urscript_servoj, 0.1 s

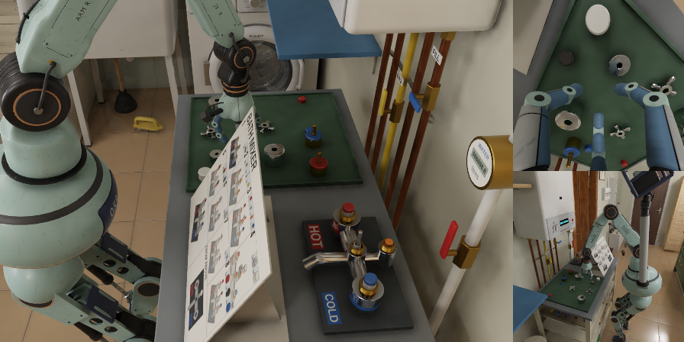R joints -23 27 122 -9 24 -65, 359 159 69, 0 -1 -100, -10 99 -1, 55, tips 0 -35 146, 31 18 147, -31 18 146. Torso joints 269. Base. Camera 349 -807 827, 4 75 -66, 100 -6 0
servoj([-0.3965, 0.4687, 2.1239, -0.1516, 0.4197, -1.1422])
rq_move(156)
set_thumb([0.000, -0.035, 0.146])
set_index([0.031, 0.018, 0.147])
set_middle([-0.031, 0.018, 0.146])
set_torso([0.269])
set_base([0.000, 0.000, 0.0000])

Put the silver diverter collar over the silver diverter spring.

servoj([-0.4448, 0.4396, 2.2397, -0.1845, 0.3470, -1.1431])
set_thumb([0.000, -0.036, 0.147])
